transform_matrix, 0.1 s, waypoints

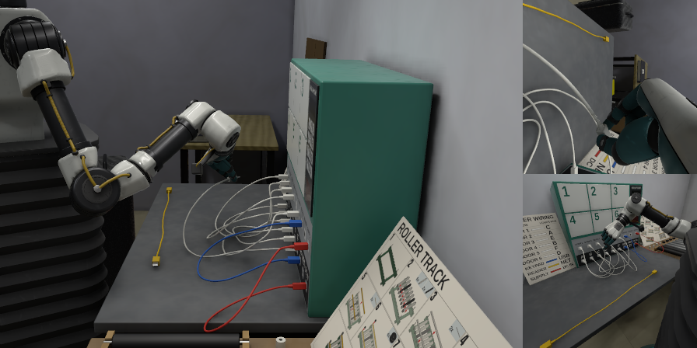R 466 -196 983, 64 16 -76, -24 97 0, 0, tips 15 36 124, 16 58 126, 6 45 63, -10 43 56, -22 41 51. Base. Camera -127 -1392 1386, 48 83 -28, 87 -49 2
matrix: -0.733 -0.242 0.635 0.466 -0.183 0.970 0.159 -0.196 -0.655 0.000 -0.756 0.983; gripper: 0.000; thumb: 0.015 0.036 0.124; index: 0.016 0.058 0.126; middle: 0.006 0.045 0.063; ring: -0.010 0.043 0.056; little: -0.022 0.041 0.051
base: 0.000 0.000 0.000

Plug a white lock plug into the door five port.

matrix: -0.757 -0.004 0.654 0.465 -0.007 1.000 -0.002 -0.251 -0.654 -0.006 -0.757 1.002; thumb: 0.017 0.054 0.117; index: 0.019 0.040 0.119; ring: -0.010 0.044 0.056; little: -0.021 0.041 0.051
base: 0.000 0.000 -0.001
